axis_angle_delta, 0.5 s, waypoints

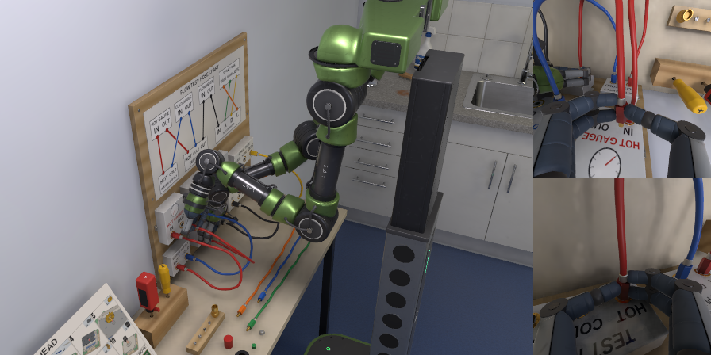R 540 131 918, 18 33 -93, -9 94 32, 6, tips 0 -10 126, 12 13 131, -12 14 132. L 490 275 1090, 22 -9 -97, -3 99 -10, 7, tips 0 11 126, 12 -13 131, -12 -13 131. Base. Camera -260 1354 2106, 36 -76 -54, -91 -42 -1

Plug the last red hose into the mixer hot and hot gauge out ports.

right position: -0.3 0.0 0.0; rotation: 0.53 0.84 -0.10 0.2; gripper: 0.0; thumb: 0.0 1.5 -1.0; index: 0.0 -1.7 -1.1; middle: 0.0 -1.8 -1.1
left position: 0.0 0.0 0.0; rotation: 0.18 -0.24 0.95 0.3; gripper: 0.0; thumb: 0.0 -1.0 -0.6; index: 0.0 1.2 -0.7; middle: 0.0 1.3 -0.7
base: 0.1 0.0 0.0
